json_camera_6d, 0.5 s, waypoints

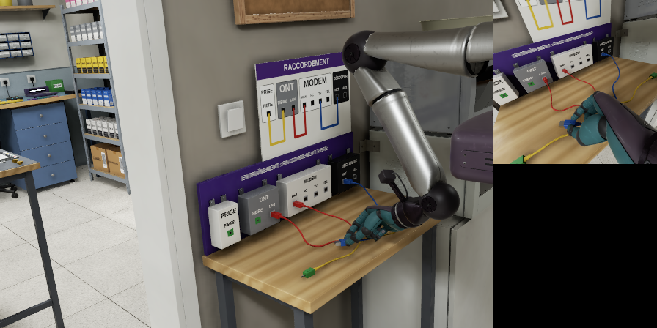R 242 176 1099, -68 69 24, 7 -27 96, 0, tips 15 39 124, 15 62 126, 6 44 64, -10 42 56, -22 41 51. Base. Camera 522, -8 -96 -26
{"arm": {"position": [0.242, 0.176, 1.099], "rotation": [-0.731, -0.669, -0.135, 0.069, -0.269, 0.961], "gripper": 0.000, "thumb": [0.015, 0.039, 0.124], "index": [0.015, 0.062, 0.126], "middle": [0.006, 0.044, 0.064], "ring": [-0.010, 0.042, 0.056], "little": [-0.022, 0.041, 0.051]}, "base": [0.000, 0.000, 0.000]}

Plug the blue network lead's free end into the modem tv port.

{"arm": {"position": [0.348, 0.128, 1.182], "rotation": [-0.658, -0.745, 0.111, 0.459, -0.280, 0.843], "gripper": 0.000, "thumb": [0.017, 0.054, 0.118], "index": [0.018, 0.044, 0.119], "middle": [0.006, 0.045, 0.064], "ring": [-0.010, 0.043, 0.056], "little": [-0.021, 0.042, 0.050]}, "base": [0.000, 0.000, 0.000]}
